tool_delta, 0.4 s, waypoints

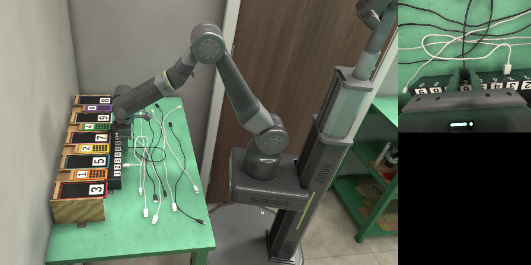R -199 859 994, 0 100 0, 17 0 -99, 24. Camera 895, 7 61 79, 99 -11 0

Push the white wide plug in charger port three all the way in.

R506503485500500500500
